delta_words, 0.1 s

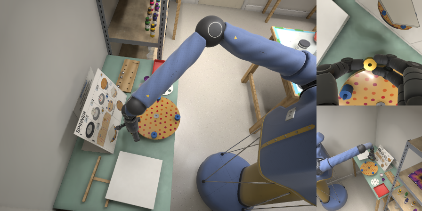R -86 1037 436, 1 100 0, -43 0 90, 17, tips 0 -22 158, 15 18 160, -15 17 160. Base. Camera 1114, 5 85 52, 100 -6 0

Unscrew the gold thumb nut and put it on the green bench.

R left 14 down 40 near 11 cw 2 tipleft 1 close 15t500505498i500496499m500497499 B500500500
